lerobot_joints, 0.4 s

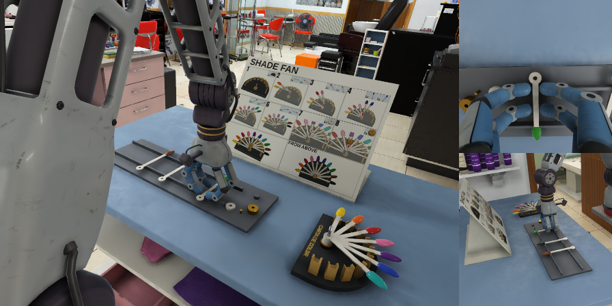R joints -14 24 121 0 35 -74, 741 113 15, 0 0 -100, 3 100 0, 12, tips 18 -14 130, 18 14 130, -18 14 131, -18 -15 131. Torso joints 361. Base. Camera 267 -215 437, 76 45 -48, 54 -84 6
{"j1.pos": -14.4, "j2.pos": 24.1, "j3.pos": 121.0, "j4.pos": -0.1, "j5.pos": 35.1, "j6.pos": -74.0, "grip.pos": 10, "thumb_x.pos": 18.4, "thumb_y.pos": -14.0, "thumb_z.pos": 130.3, "index_x.pos": 18.4, "index_y.pos": 14.2, "index_z.pos": 130.3, "middle_x.pos": -18.4, "middle_y.pos": 14.2, "middle_z.pos": 130.6, "ring_x.pos": -18.4, "ring_y.pos": -14.6, "ring_z.pos": 130.7, "t1.pos": 361.2, "forward.pos": 0.0, "left.pos": 0.0, "turn_left.pos": 0.0}

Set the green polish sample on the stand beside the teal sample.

{"j1.pos": -14.4, "j2.pos": 24.2, "j3.pos": 121.1, "j4.pos": -0.1, "j5.pos": 34.8, "j6.pos": -74.0, "grip.pos": 0, "thumb_x.pos": 18.4, "thumb_y.pos": -7.3, "thumb_z.pos": 131.0, "index_x.pos": 18.4, "index_y.pos": 7.3, "index_z.pos": 131.0, "middle_x.pos": -18.4, "middle_y.pos": 6.0, "middle_z.pos": 130.6, "ring_x.pos": -18.4, "ring_y.pos": -6.3, "ring_z.pos": 130.8, "t1.pos": 361.2, "forward.pos": 0.0, "left.pos": 0.0, "turn_left.pos": 0.0}
